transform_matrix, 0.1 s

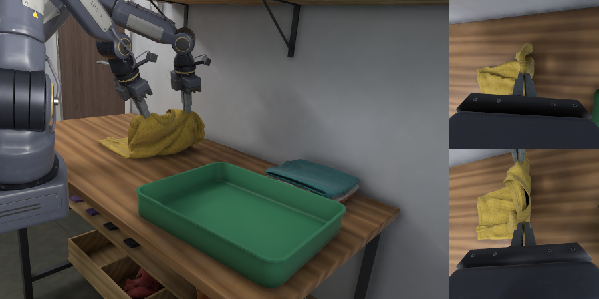R 447 21 156, 49 15 -86, 8 -99 -12, 4. L 613 34 155, 21 14 -97, -5 -99 -15, 3. Base. Camera -84 -913 392, 65 70 -30, 75 -66 8
right matrix: 0.868 0.084 0.490 0.447 0.012 -0.989 0.148 0.021 0.497 -0.122 -0.859 0.156; gripper: 0.004
left matrix: 0.976 -0.049 0.213 0.613 -0.080 -0.987 0.138 0.034 0.204 -0.152 -0.967 0.155; gripper: 0.003
base: 0.000 0.000 0.000

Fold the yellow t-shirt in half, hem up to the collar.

right matrix: 0.866 0.085 0.493 0.450 0.003 -0.986 0.164 -0.007 0.500 -0.140 -0.854 0.149; gripper: 0.006
left matrix: 0.975 -0.049 0.217 0.615 -0.084 -0.984 0.156 0.009 0.206 -0.170 -0.964 0.147; gripper: 0.000
